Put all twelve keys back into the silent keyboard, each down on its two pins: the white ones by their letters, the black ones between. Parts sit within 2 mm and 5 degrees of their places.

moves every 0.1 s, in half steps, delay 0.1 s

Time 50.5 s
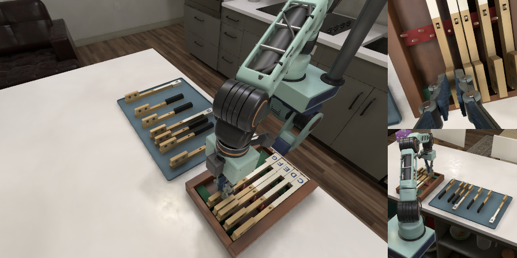C546 R520620314500600500555500417011e571524380

R500500500500500500510
R500500500500500500504
hold
hold
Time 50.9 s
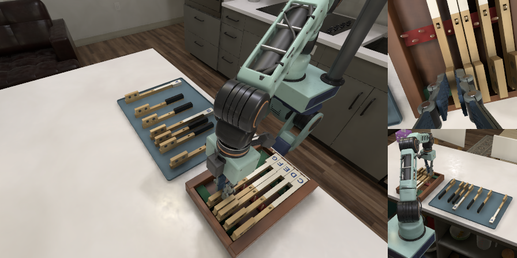C546 R520620314500600500555500417015e571524380

R499488502
R495466506
R480452526
R461458557
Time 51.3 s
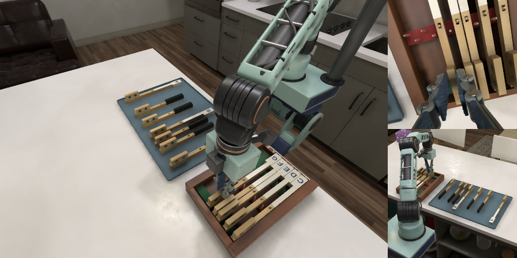C546 R520617315500600501555500417015e571522381

R445472580
R439486588
R440496586
R436500589500500500500
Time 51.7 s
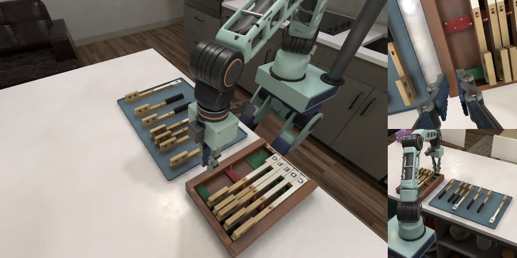C546 R509610330500600500555500417015e568515390

R439500588
R438498590
R440500586
R437500587
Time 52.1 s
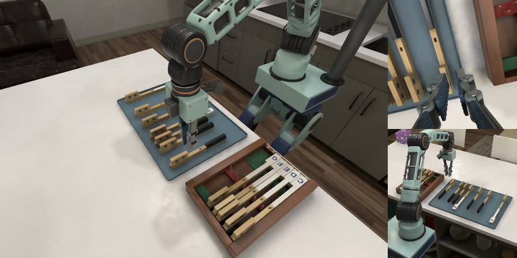C546 R495610349500600500555500417015e563512398

R437500587
R440500586
R438500590
R439500588
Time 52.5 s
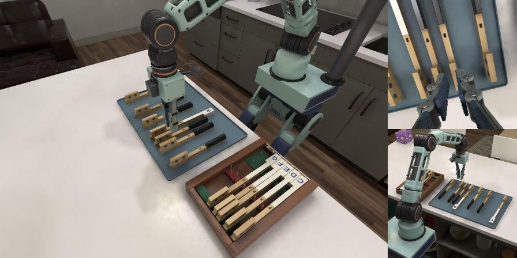C546 R482610369500600500555500417015e556511406

R439500588
R440500586500500500500
R439500588
R439500588
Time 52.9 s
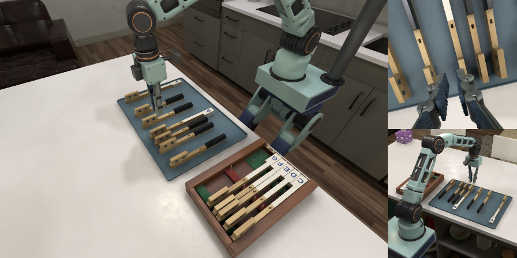C546 R468610388500600500555500417015e548513413

R439500588499498502500
R438500585
R437502587e456536530
R440504586
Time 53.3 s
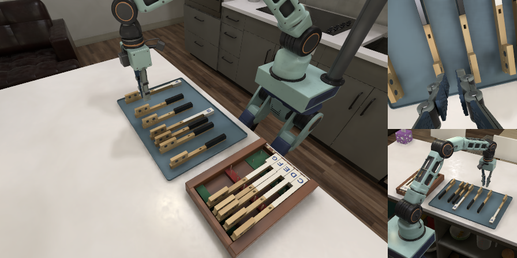C546 R455610407500600499556499417015e539518421

R440510586
R443516579
R451526567
R465534548
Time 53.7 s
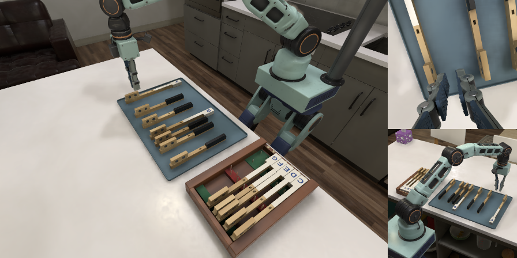C546 R442612426500600499556499417015e528529429

R479534530
R491528513
R497518505
hold
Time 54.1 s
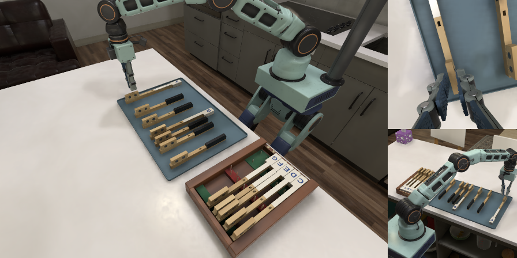C546 R436619433500600499556499417015e523536433

hold
hold
R502510501500502500507
R504522502
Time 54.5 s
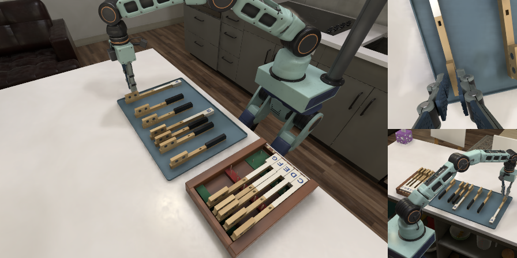C546 R436620434500600499556500417015e523536433

R504528502
R502526501
R500520500
R498514499
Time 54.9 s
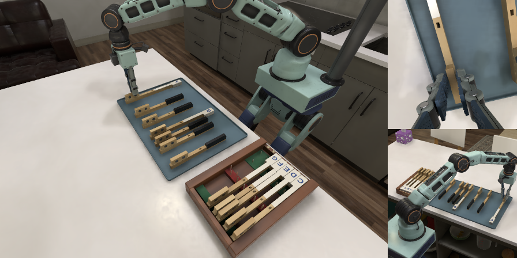C546 R437625434500600499555500417020e523537433

hold
hold
hold
R500500500500500500478
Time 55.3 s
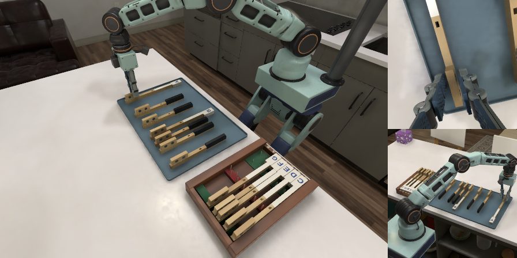C546 R437627434500600499555500417022e523537433

hold
hold
hold
hold
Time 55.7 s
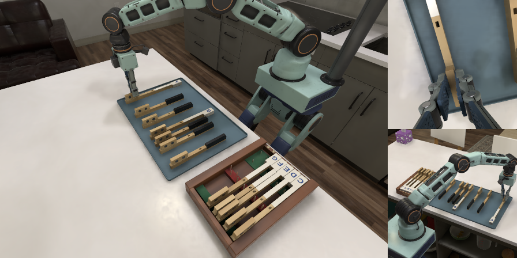C546 R437627434500600499555500417011e523537433

hold
R501488503
R501464503
R505434494
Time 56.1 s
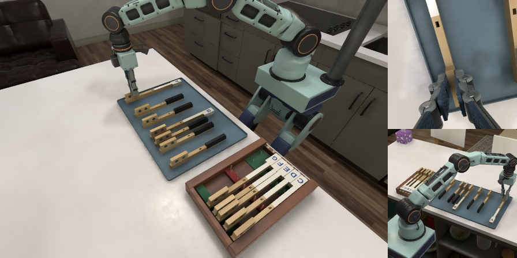C546 R437625434500600499555500417011e523537433

R512412481
R526418461
R542436438
R556460418
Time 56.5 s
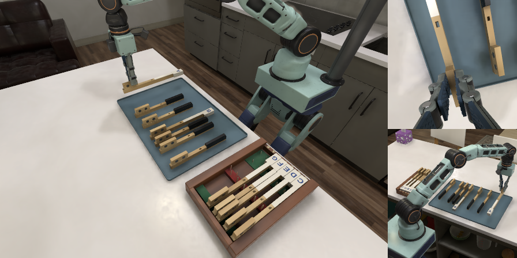C546 R441608428499600499555500417011e527529431

R561478412
R560492414
R560498414
R561500412e544474457
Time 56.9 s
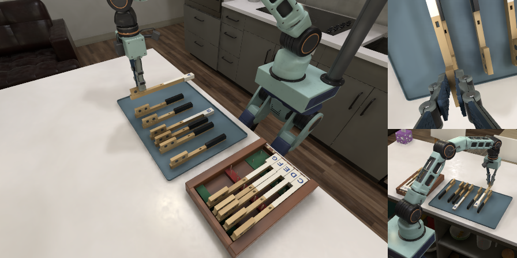C546 R454604409499600499555500417011e539518423

R561500412
R561500412
R561498412
R561498412
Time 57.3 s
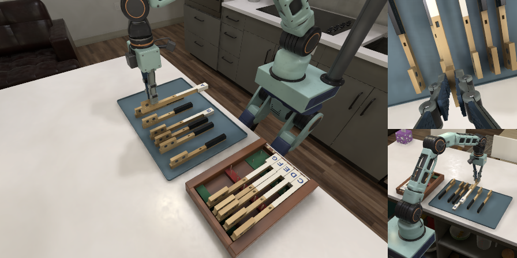C546 R467604390499600499555500417011e549512415

R559500413
R560500414
R560500414
R561500412499500497500
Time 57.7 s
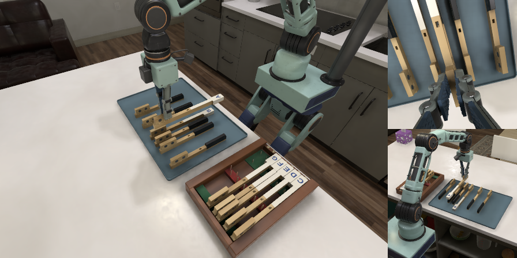C546 R481604371499600499555500417011e556510408

R559500411
R560500409
R561498412
R562498410
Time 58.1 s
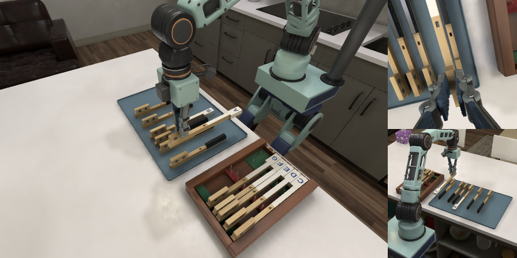C546 R494604351500600499555499416011e562510402

R561500412
R558504415
R555504420
R552506427
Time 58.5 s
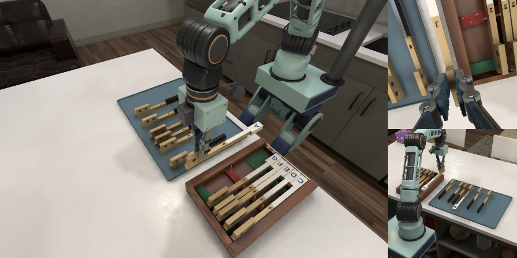C546 R507605332500600499555499416011e567513394

R540510442
R527512460
R516514477
R508510488
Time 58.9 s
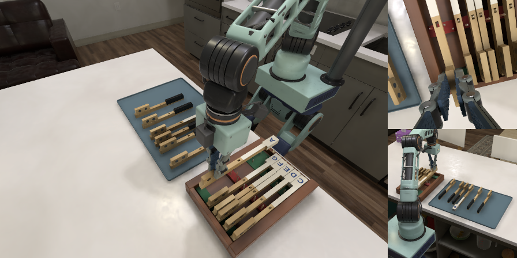C546 R515607321500600499555499417011e569517388

R502506496
hold
hold
hold
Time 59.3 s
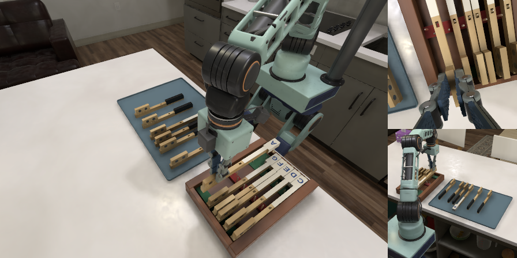C546 R516608320501600499555499417011e569518387

R500504500
R500510500502502501500
R502518501
R500524500500500500500e506506492
R499526502
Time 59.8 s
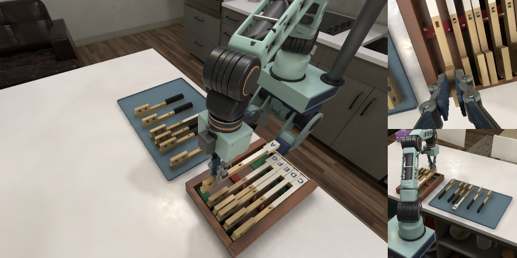C546 R516610320500600499554499416011e570518386

R500526500
R499524502
R500522500
R500518500
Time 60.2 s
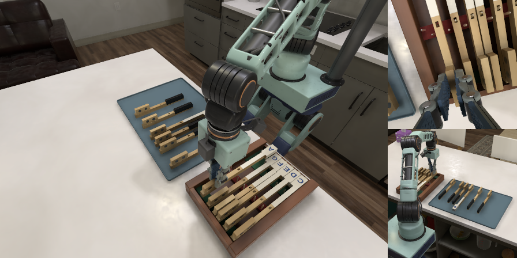C546 R516616320500600499555499416011e570520385

R500516500
R500512500
R500510500
hold
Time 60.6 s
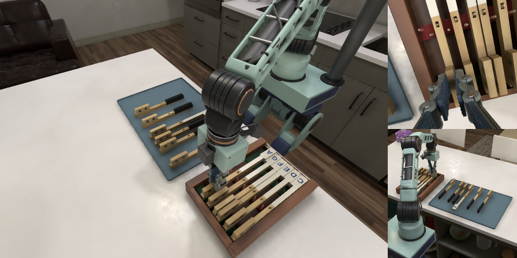C546 R516620320500600499555499416011e569521384

hold
hold
R500500500500500500510
R500500500500500500504
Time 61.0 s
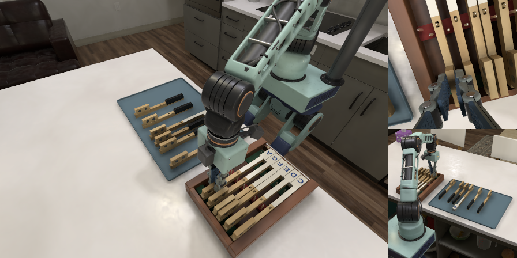C546 R516620320500600499555499416011e569521384

hold
hold
R498488504
R496464507
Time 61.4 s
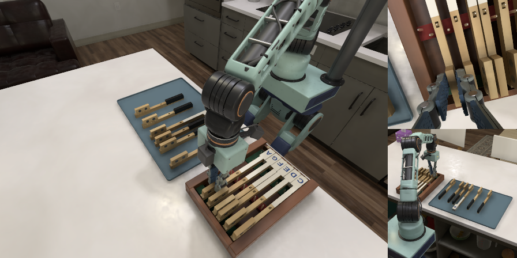C546 R516620320500600499555499416015e569521384

R480452526
R459458556
R443474579
R440486586
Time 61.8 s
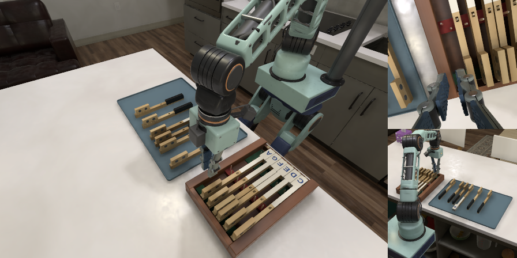C546 R510611329500600499555499416015e568517389

R437494587
R437500587
R436500589
R439500588
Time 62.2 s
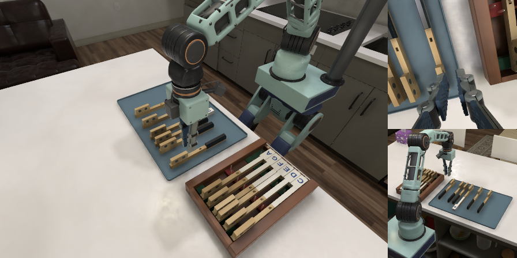C546 R496610348500600499555499416015e563512397

R437500587502500501500
R438502585
R439508583
R442516581
